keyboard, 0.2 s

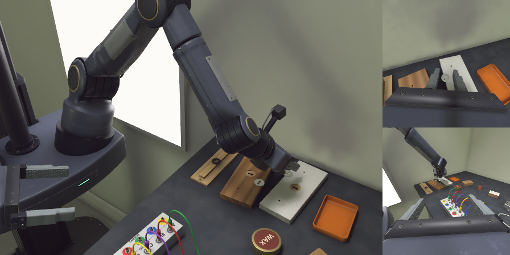R -227 483 486, 92 24 32, 34 -7 -94, 110. L 237 616 720, 65 66 38, 50 0 -86, 33. Camera 675, 0 58 82, 100 1 0

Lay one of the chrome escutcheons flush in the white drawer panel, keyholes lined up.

L> d1 f5
